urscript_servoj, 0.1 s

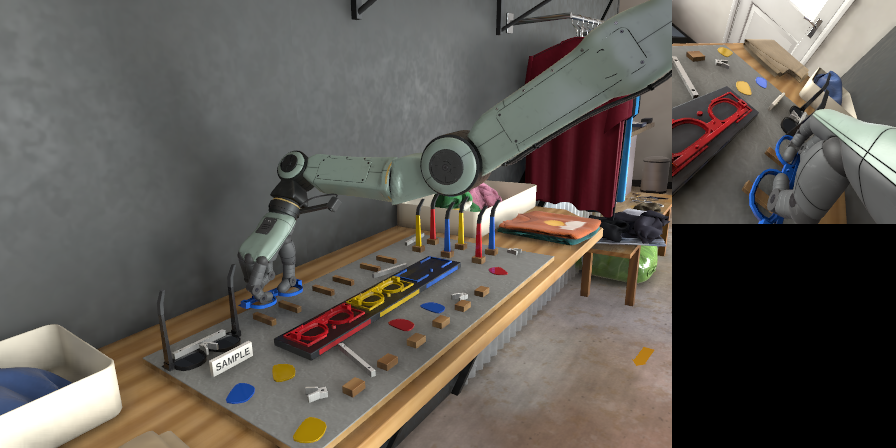R joints -28 49 43 37 -90 -87, 604 417 49, 0 0 -100, -43 90 0, 11, tips 23 34 129, 24 75 131, 8 54 76, -14 51 68. Torso joints 653. Base. Camera -265 715 436, 86 -44 -26, -47 -88 -5
servoj([-0.4854, 0.8508, 0.7418, 0.6466, -1.5633, -1.5251])
rq_move(231)
set_thumb([0.023, 0.034, 0.129])
set_index([0.024, 0.075, 0.131])
set_middle([0.008, 0.054, 0.076])
set_ring([-0.014, 0.051, 0.068])
set_torso([0.653])
set_base([0.000, 0.000, 0.0000])

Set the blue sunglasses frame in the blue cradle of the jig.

servoj([-0.4855, 0.8500, 0.7336, 0.6466, -1.5557, -1.5308])
rq_move(255)
set_thumb([0.023, 0.041, 0.126])
set_index([0.025, 0.066, 0.127])
set_torso([0.668])
set_base([0.000, 0.000, 0.0002])
